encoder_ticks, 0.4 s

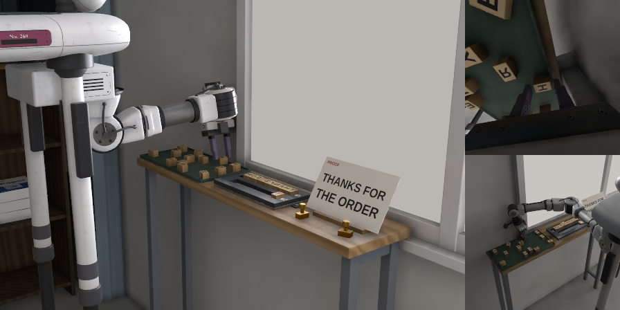R joints 12 97 -95 77 92 -100 -22, 783 210 34, -2 -25 -97, 100 -8 0, 42. Torso joints 681. Base. Camera -407 -1441 564, 58 77 -25, 80 -60 0
2186,3147,962,2918,3097,911,1799,42,681,0,0,2048

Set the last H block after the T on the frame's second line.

2186,3147,963,2919,3097,910,1799,0,681,0,0,2048
